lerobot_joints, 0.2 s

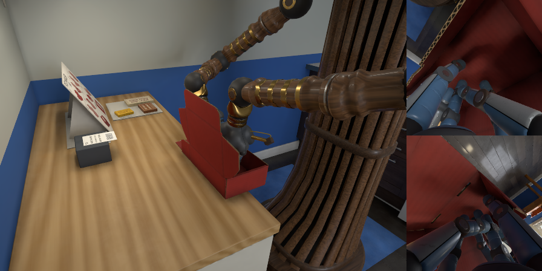R joints 70 53 -106 116 79 -64 -48, 530 -82 895, -3 64 -77, -2 77 64, 0, tips 0 26 159, 31 5 190, 0 33 188, -32 3 190. L joints 34 78 -112 114 70 -65 -5, 542 11 890, 0 -18 -98, 0 98 -18, 0, tips 0 -28 160, 31 -5 189, -2 -37 191, -33 -4 187. Torso joints 417. Base. Camera 950 608 1382, -41 -79 -46, -89 46 1
{"right_j1.pos": 70.3, "right_j2.pos": 52.9, "right_j3.pos": -106.5, "right_j4.pos": 115.6, "right_j5.pos": 78.5, "right_j6.pos": -64.3, "right_j7.pos": -47.8, "right_grip.pos": 0, "right_thumb_x.pos": 0.0, "right_thumb_y.pos": 25.7, "right_thumb_z.pos": 159.2, "right_index_x.pos": 31.3, "right_index_y.pos": 5.1, "right_index_z.pos": 189.7, "right_middle_x.pos": 0.2, "right_middle_y.pos": 32.7, "right_middle_z.pos": 188.3, "right_ring_x.pos": -31.7, "right_ring_y.pos": 3.3, "right_ring_z.pos": 189.6, "left_j1.pos": 34.3, "left_j2.pos": 77.8, "left_j3.pos": -112.0, "left_j4.pos": 114.5, "left_j5.pos": 69.6, "left_j6.pos": -65.4, "left_j7.pos": -5.0, "left_grip.pos": 0, "left_thumb_x.pos": 0.0, "left_thumb_y.pos": -28.2, "left_thumb_z.pos": 160.2, "left_index_x.pos": 31.0, "left_index_y.pos": -5.3, "left_index_z.pos": 188.8, "left_middle_x.pos": -1.8, "left_middle_y.pos": -36.8, "left_middle_z.pos": 190.6, "left_ring_x.pos": -33.0, "left_ring_y.pos": -4.0, "left_ring_z.pos": 187.2, "t1.pos": 417.2, "forward.pos": 0.0, "left.pos": 0.0, "turn_left.pos": 0.0}

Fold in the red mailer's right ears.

{"right_j1.pos": 70.4, "right_j2.pos": 52.9, "right_j3.pos": -106.5, "right_j4.pos": 115.8, "right_j5.pos": 78.2, "right_j6.pos": -64.2, "right_j7.pos": -47.3, "right_grip.pos": 0, "right_thumb_x.pos": 0.0, "right_thumb_y.pos": 26.7, "right_thumb_z.pos": 158.7, "right_index_x.pos": 35.7, "right_index_y.pos": 7.1, "right_index_z.pos": 190.2, "right_middle_x.pos": -1.3, "right_middle_y.pos": 31.6, "right_middle_z.pos": 188.1, "right_ring_x.pos": -32.4, "right_ring_y.pos": 3.4, "right_ring_z.pos": 189.3, "left_j1.pos": 34.1, "left_j2.pos": 77.2, "left_j3.pos": -112.8, "left_j4.pos": 113.8, "left_j5.pos": 68.8, "left_j6.pos": -65.1, "left_j7.pos": -5.0, "left_grip.pos": 0, "left_thumb_x.pos": 0.0, "left_thumb_y.pos": -29.8, "left_thumb_z.pos": 158.8, "left_index_x.pos": 28.5, "left_index_y.pos": -1.9, "left_index_z.pos": 188.3, "left_middle_x.pos": -0.9, "left_middle_y.pos": -33.4, "left_middle_z.pos": 189.7, "left_ring_x.pos": -37.5, "left_ring_y.pos": 1.0, "left_ring_z.pos": 189.3, "t1.pos": 416.3, "forward.pos": -0.1, "left.pos": 0.0, "turn_left.pos": 0.0}
